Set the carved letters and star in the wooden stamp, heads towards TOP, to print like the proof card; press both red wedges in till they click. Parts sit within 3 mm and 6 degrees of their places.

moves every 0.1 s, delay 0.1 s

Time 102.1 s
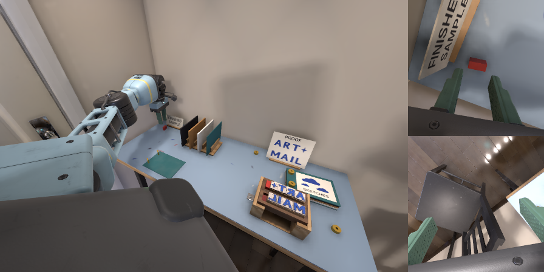C535 R583536219500600499446500584110e594505147 L445602427500600500469500405035e434549350 E557535

L500509500500500500500
L500511500
L500511500
L500510500
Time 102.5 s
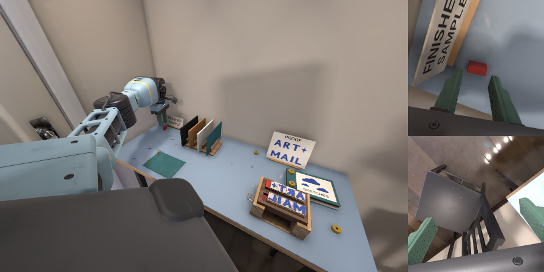C535 R583536219500600499446500584110e594505147 L445607427500600500469500405035e434550350 E557535

L500507500
L500504500
L500502500
hold
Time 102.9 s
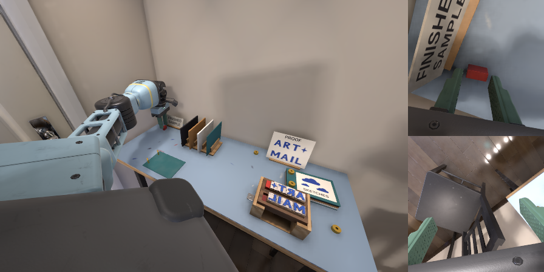C535 R583536219500600499446500584110e594505147 L445609427500600500469500405035e434551350 E557535

hold
L500500500500500500465
hold
hold
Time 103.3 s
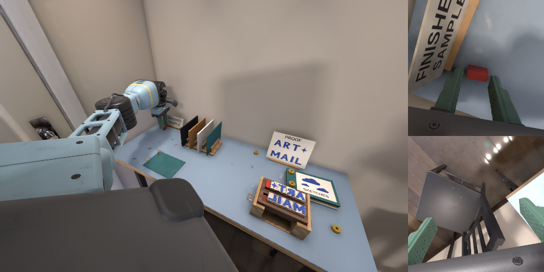C535 R583536219500600499446500584110e594505147 L445610427500600500469500405028e434551350 E557535

hold
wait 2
L500493500
L501485498
L507475491500501500500
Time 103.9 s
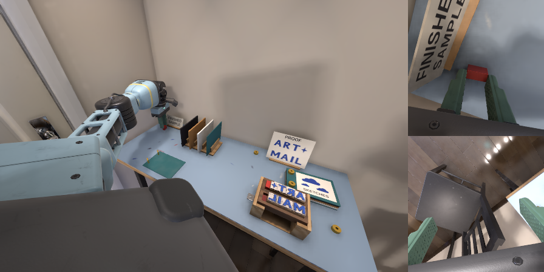C535 R583536219500600499446500584110e594505147 L445607427500600500469500405026e433550350 E557535

L514468483500502500500
L521466475500502500500
L525468470
L526469469500502500500
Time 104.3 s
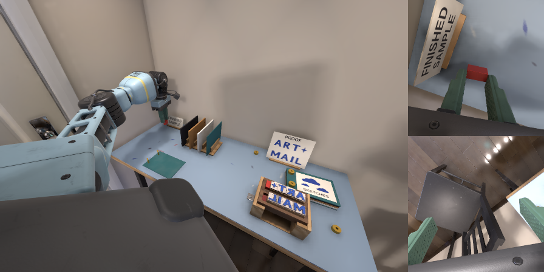C535 R583536219500600499446500584110e594505147 L452594419500600501467501406026e422547346 E557535

L527470468
L528473467499502500500
L530478465
L532485463499502499500
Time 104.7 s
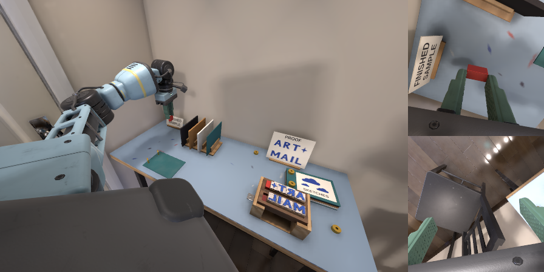C535 R583536219500600499446500584110e594505147 L464582405499600501464501407026e418545344 E557535

L533493462499502499500
L534498461499502500500
L535500460499502500500
L535501460499502500500
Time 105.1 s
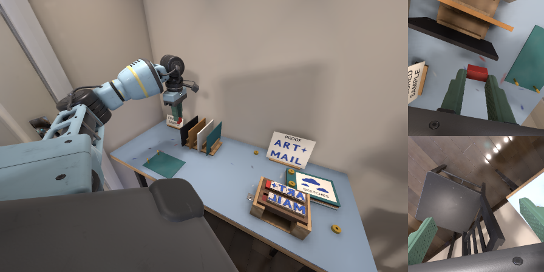C535 R583536219500600499446500584110e594505147 L478579388499600501462501408026e418545344 E557535

L534501461
L533500461499502500500
Re500500501 L534500461e515498507
L534500462500502499500
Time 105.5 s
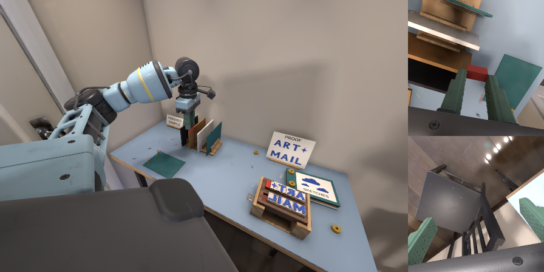C535 R583536219500600499446500584110e594505147 L491579373499600500460500408026e421545346 E557535

L535499460500502499500
L534501460499502500500
L534501461499502500500
L534502461500502500500
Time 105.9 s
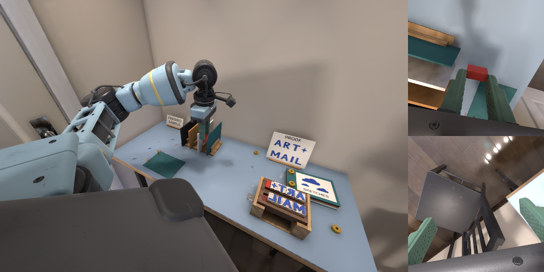C535 R583536219500600499446500584110e594506147 L507579353500600500457500410026e434545350 E557535

L533503461500502500500
L533504461e537497506
L533505462499502499500
L534505462500502499500
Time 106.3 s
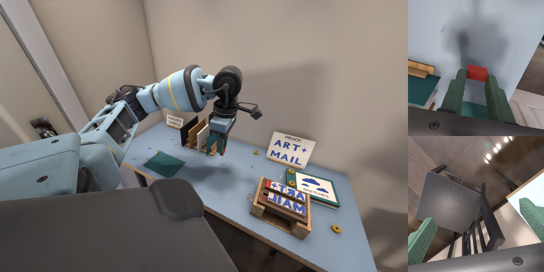C535 R583536219500600499446501584110e595506147 L520580338499600501455500411026e446545353 E557535

L533507462500502500500
L533506461500502500500e545498498
L533506462
L531506464500502500500
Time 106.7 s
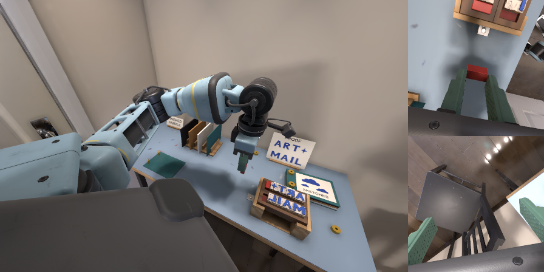C535 R583536219500600499446500584110e594506147 L536583319499600501452500412026e471544352 E557535

L528507468
L518511479499501499500
L508512491
L502508498
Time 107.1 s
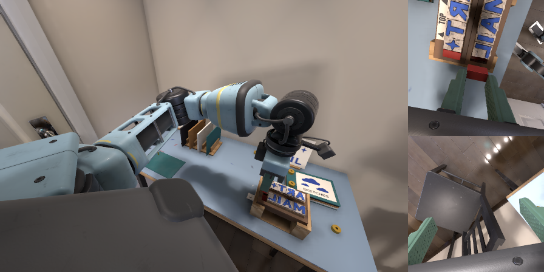C535 R583536219500600499446500584110e594506147 L545586308499600501451500413026e481545350 E557535

L500503500
hold
L500500500
hold
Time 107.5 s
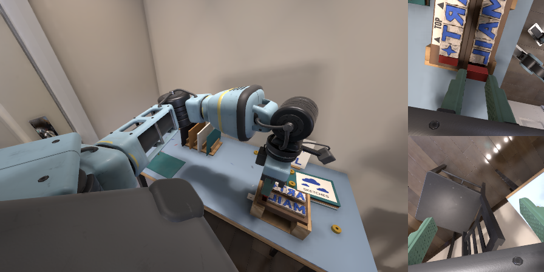C535 R583536219500600499446500584110e594506147 L546588307500600500451500413026e482546350 E557535

hold
hold
L500501500
hold
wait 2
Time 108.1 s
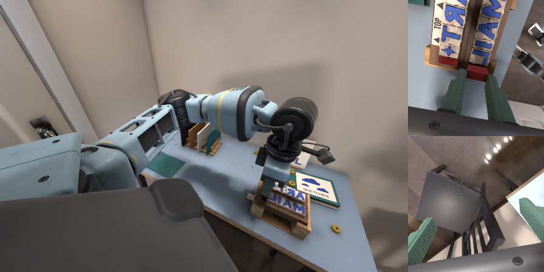C535 R583536219500600499446500584110e594506147 L546588307500600500451500413026e482547349 E557535

L499503500
L498507500500501500500
L499509499
L501509499
L502509500
